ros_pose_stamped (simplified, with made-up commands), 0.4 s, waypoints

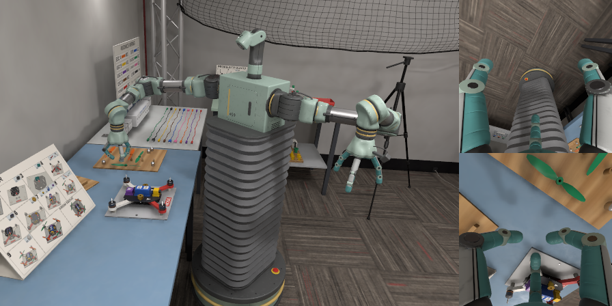R 457 -430 96, 0 0 -100, -65 76 0, 40, tips 0 -31 134, 23 13 133, -23 13 133. L 204 579 304, 0 0 -100, 99 15 0, 142, tips 0 82 147, 71 -41 147, -71 -41 147. Base. Camera 1245 873 810, -71 -57 -41, -65 76 6
right_pose: {position: {x: 0.4570, y: -0.4303, z: 0.0962}, orientation: {x: -0.349, y: 0.937, z: 0.001, w: 0.000}}
right_gripper: {position: 0.0397}
right_thumb: {thumb_x: 0.0000, thumb_y: -0.0306, thumb_z: 0.1338}
right_index: {index_x: 0.0232, index_y: 0.0134, index_z: 0.1328}
right_middle: {middle_x: -0.0226, middle_y: 0.0133, middle_z: 0.1327}
left_pose: {position: {x: 0.2042, y: 0.5785, z: 0.3042}, orientation: {x: 0.651, y: 0.759, z: 0.001, w: 0.000}}
left_gripper: {position: 0.1421}
left_thumb: {thumb_x: 0.0000, thumb_y: 0.0820, thumb_z: 0.1466}
left_index: {index_x: 0.0711, index_y: -0.0410, index_z: 0.1465}
left_middle: {middle_x: -0.0711, middle_y: -0.0410, middle_z: 0.1465}
base: {forward: 0.0000, left: 0.0000, turn_left: 0.000}

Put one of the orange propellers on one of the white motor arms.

right_pose: {position: {x: 0.4217, y: -0.5112, z: 0.0884}, orientation: {x: -0.353, y: 0.935, z: 0.001, w: -0.001}}
right_gripper: {position: 0.0348}
right_thumb: {thumb_x: 0.0000, thumb_y: -0.0325, thumb_z: 0.1341}
right_index: {index_x: 0.0213, index_y: 0.0121, index_z: 0.1329}
right_middle: {middle_x: -0.0208, middle_y: 0.0125, middle_z: 0.1330}
left_pose: {position: {x: 0.2045, y: 0.5794, z: 0.3037}, orientation: {x: 0.654, y: 0.757, z: 0.001, w: 0.001}}
base: {forward: 0.0001, left: 0.0001, turn_left: -0.001}
